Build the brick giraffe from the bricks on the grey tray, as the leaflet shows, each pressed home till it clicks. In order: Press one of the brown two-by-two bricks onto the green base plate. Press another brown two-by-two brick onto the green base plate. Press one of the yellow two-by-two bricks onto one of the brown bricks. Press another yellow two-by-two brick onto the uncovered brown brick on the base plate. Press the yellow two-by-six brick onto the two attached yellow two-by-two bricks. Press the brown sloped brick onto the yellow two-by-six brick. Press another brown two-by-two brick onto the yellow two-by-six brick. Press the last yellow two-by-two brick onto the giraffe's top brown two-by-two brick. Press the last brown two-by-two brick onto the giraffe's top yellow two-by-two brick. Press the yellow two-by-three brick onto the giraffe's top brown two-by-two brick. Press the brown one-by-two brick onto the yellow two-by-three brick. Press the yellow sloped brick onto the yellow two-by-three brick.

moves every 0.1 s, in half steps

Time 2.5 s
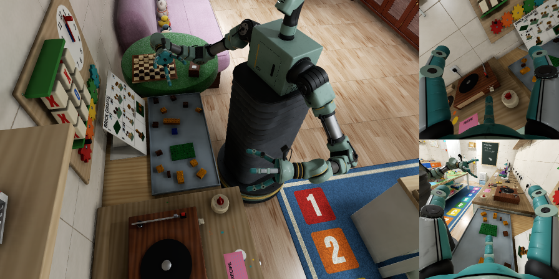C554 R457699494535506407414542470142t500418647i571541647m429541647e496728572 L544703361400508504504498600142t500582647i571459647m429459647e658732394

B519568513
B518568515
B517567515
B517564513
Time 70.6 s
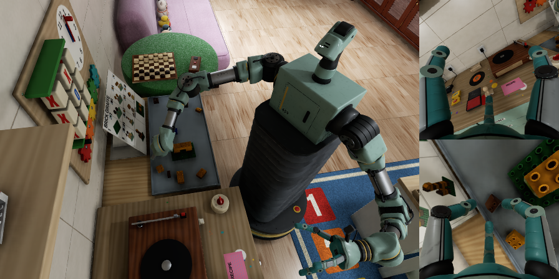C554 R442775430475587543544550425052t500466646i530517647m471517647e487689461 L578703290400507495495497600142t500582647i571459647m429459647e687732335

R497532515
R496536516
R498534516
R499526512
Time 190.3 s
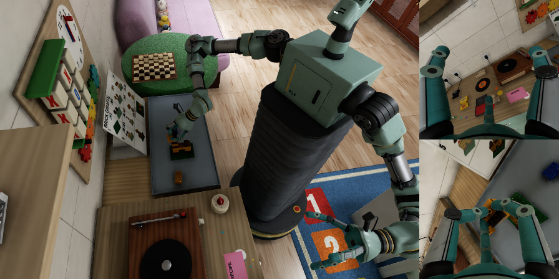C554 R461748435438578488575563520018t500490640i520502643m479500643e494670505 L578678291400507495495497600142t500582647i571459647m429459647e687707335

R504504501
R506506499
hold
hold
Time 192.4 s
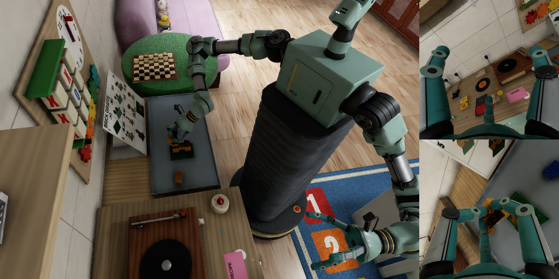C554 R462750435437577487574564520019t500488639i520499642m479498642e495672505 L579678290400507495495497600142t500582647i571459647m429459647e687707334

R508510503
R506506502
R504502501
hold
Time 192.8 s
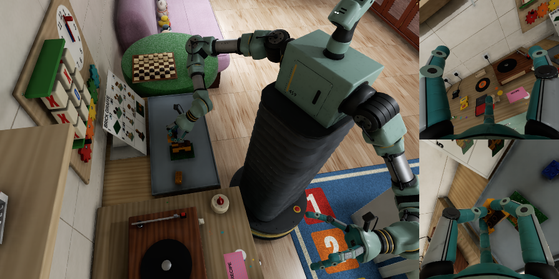C554 R461749435438578488575563520019t500489639i520500643m479499643e495671505 L578678290400507495495497600142t500582647i571459647m429459647e687707335

hold
R506504502
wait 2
R504500501t500506497i482494491m518494491
R504496501t500499500i499500500m501500500
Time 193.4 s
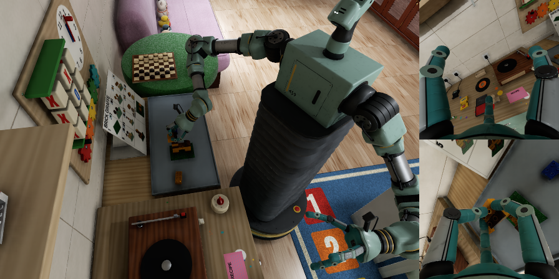C554 R461749435439578488576562520018t500489639i520501643m479500643e495671505 L578678291400507495495497600142t500582647i571459647m429459647e687707335

R504490501t500499500i501501500m499501500
R504486501t500498500i502501500m498501500
R504476498t500497500i502501499m498502499
R506468499t500489503i506507501m494507501
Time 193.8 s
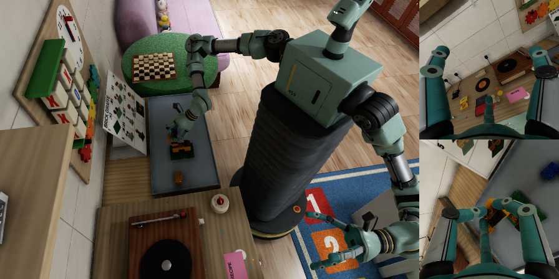C554 R461748436439579488576562520023t500487640i522502644m476501644e495670505 L578678291400507495495497600142t500582647i571459647m429459647e687707335

R506460499t500484505i508511502m493513502
R506452499t500484505i507512503m494513503
R504438498t500489504i504509502m497509502
R504422498t500493502m499505501
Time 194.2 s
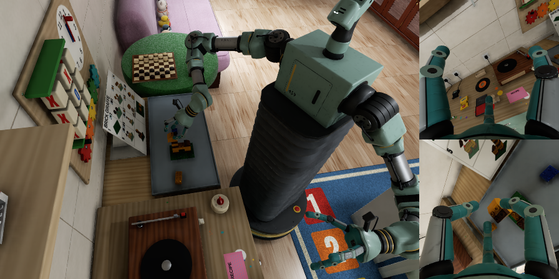C554 R461740435439578488576562520049t500469645i530514646m470514646e494667507 L578678291400507495495497600142t500582647i571459647m429459647e687707335

R504412498
R506408499i500502500m500502500e496454509
R506422499
R507440497t500499500
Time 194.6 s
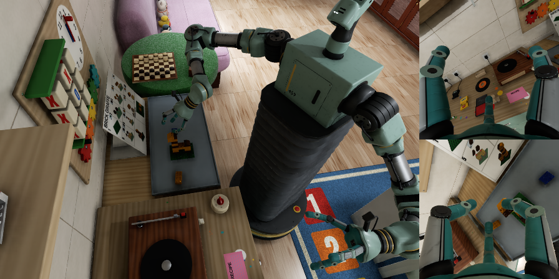C554 R461727435439578488576562520053t500466646i530517646m470517646e494660509 L578678291400507495495497600142t500582647i571459647m429459647e687707335

R506464499
hold
hold
hold
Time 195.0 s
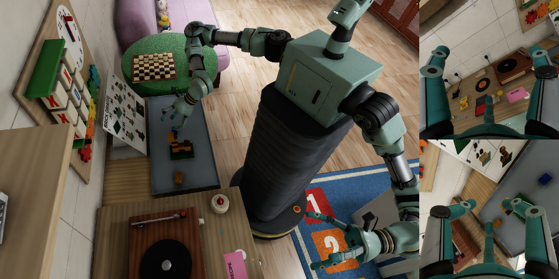C554 R461723435439579488576562520053t500465646i530518646m470517646e494658510 L578678291400507495495497600142t500582647i571459647m429459647e687707335

hold
hold
hold
hold
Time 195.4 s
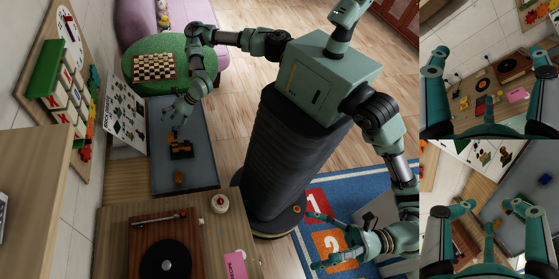C554 R461723435439579488576562520053t500465646i530518646m470517646e494658510 L578678291400507495495497600142t500582647i571459647m429459647e687707335

hold
hold
hold
hold
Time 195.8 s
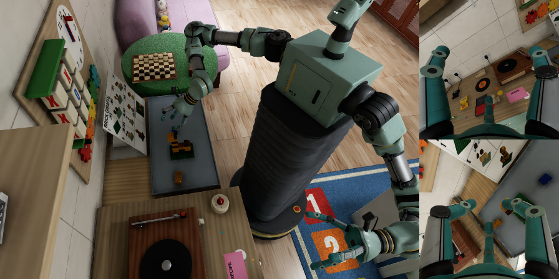C554 R461723435439579488576562520053t500465646i530518646m470517646e494658510 L578678291400507495495497600142t500582647i571459647m429459647e687707335

done
